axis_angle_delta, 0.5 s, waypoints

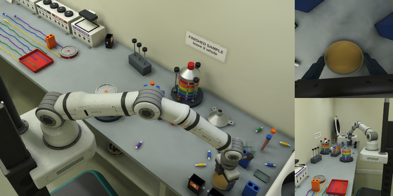R 514 -542 19, 0 0 -100, -33 -94 0, 88. Base. Camera -146 -852 1203, 43 54 -72, 79 -62 0

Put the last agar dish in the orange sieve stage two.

position: -0.2 0.6 4.3; rotation: -0.01 0.00 1.00 0.5; gripper: 8.5
base: 0.0 0.0 0.0
